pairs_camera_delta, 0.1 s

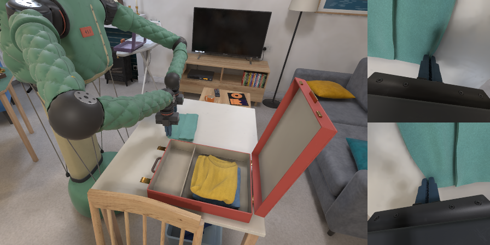R -78 58 1064, 3 83 56, 99 6 -13, 4. L -56 -55 1230, 3 83 56, -99 -6 13, 3. Base. Camera 668, 3 -82 -57

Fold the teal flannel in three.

R: position x=+0 y=+1 z=+0 rotation rx=+0.0 ry=-0.3 rz=+0.9 grip=-2 | L: position x=+1 y=+0 z=+1 rotation rx=+0.3 ry=-0.4 rz=+0.6 grip=+1 | base forward=+0 left=+0 turn_left=+0.0
